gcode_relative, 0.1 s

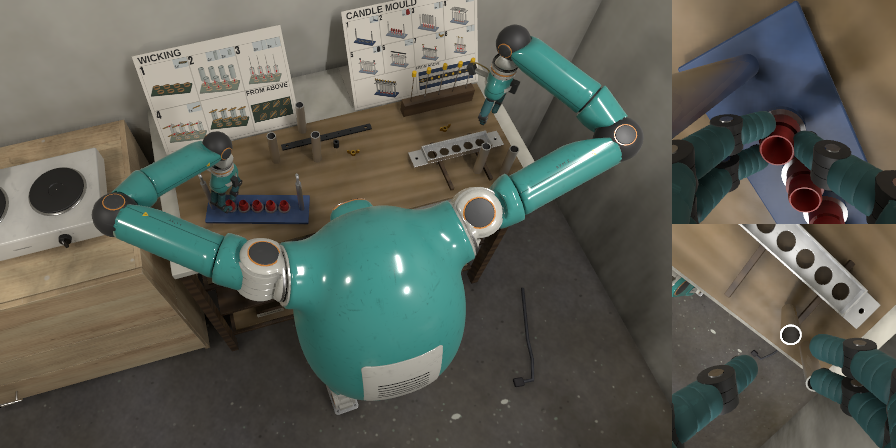R 332 -404 1122, 1 0 -100, 69 -72 0, 31, tips 0 -25 145, 12 23 147, -12 23 147. L 391 292 914, -5 8 -100, 69 -72 -9, 10, tips 0 13 144, 12 -13 146, -12 -16 147. Base. Camera -428 188 2193, 46 -11 -88, -27 -96 -2

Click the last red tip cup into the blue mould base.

T1 G91 G1 X0.0 Y0.0 Z0.0 A0.0 B0.0 C0.0 S31.3
T2 G91 G1 X0.0 Y0.0 Z0.7 A0.0 B0.0 C0.0 S0.0
